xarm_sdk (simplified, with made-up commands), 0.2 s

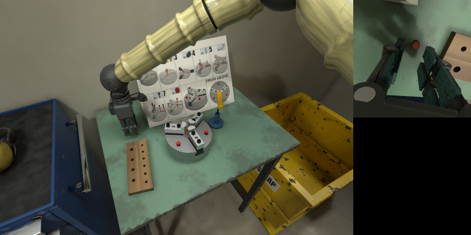R 813 -22 44, 1 1 -100, -95 32 -1, 32. Camera 297 52 582, 61 -34 -71, -52 -85 -4
arm.set_servo_cartesian([813.3, -21.6, 44.2, -179.7, 0.4, -108.7])
arm.set_gripper_position(240)

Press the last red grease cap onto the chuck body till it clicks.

arm.set_servo_cartesian([813.3, -23.3, 44.0, -179.7, 0.5, -108.7])
